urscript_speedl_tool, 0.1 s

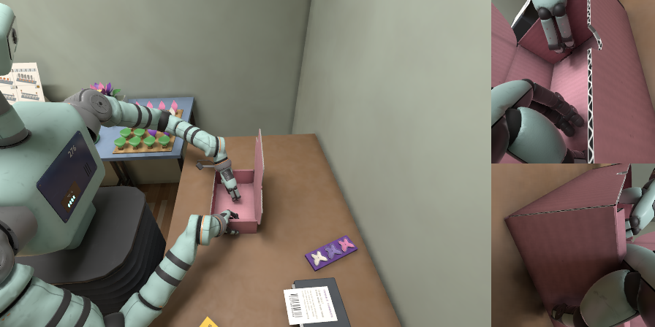R -39 702 431, 55 84 0, 3 -1 100, 5, tips 14 29 104, 18 46 103, 4 48 103. L -62 710 582, 9 100 2, -54 3 84, 26, tips 13 -20 104, 18 -59 105, 3 -58 105. Base. Camera 725, -1 68 73, 100 1 0

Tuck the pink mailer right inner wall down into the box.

speedl(in_tool([0.000, 0.000, 0.000, -0.02, -0.34, 0.01]), a=5) # right
rq_move(255) # right
set_thumb([-0.003, -0.009, 0.001]) # right
set_index([0.000, 0.000, 0.000]) # right
set_middle([0.000, 0.000, 0.000]) # right
speedl(in_tool([0.000, 0.000, 0.000, 0.00, 0.00, 0.00]), a=5) # left
rq_move(154) # left
set_thumb([0.000, 0.000, 0.000]) # left
set_index([0.000, 0.000, 0.000]) # left
set_middle([0.000, 0.000, 0.000]) # left
set_base([0.000, 0.000, 0.00])
